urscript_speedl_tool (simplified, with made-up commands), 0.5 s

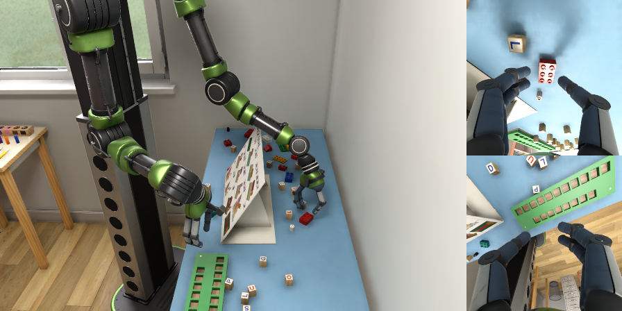R -115 736 775, 0 100 0, -41 0 -91, 43, tips 0 -31 145, 12 30 147, -12 30 147. L 243 895 1071, -9 99 -9, 73 0 -68, 44, tips 0 31 145, 12 -30 147, -12 -30 147. Base. Camera 1693, -2 53 85, 100 3 0

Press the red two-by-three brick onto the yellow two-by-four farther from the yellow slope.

right: speedl(in_tool([0.000, 0.000, 0.000, 0.00, 0.00, 0.00]), a=5)
right: rq_move(165)
right: set_thumb([0.000, 0.000, 0.000])
right: set_index([0.000, 0.000, 0.000])
right: set_middle([0.000, 0.000, 0.000])
left: speedl(in_tool([-0.003, 0.001, 0.001, 0.00, 0.00, 0.00]), a=5)
left: rq_move(166)
left: set_thumb([0.000, 0.000, 0.000])
left: set_index([0.000, 0.000, 0.000])
left: set_middle([0.000, 0.000, 0.000])
set_base([0.000, 0.000, 0.000])
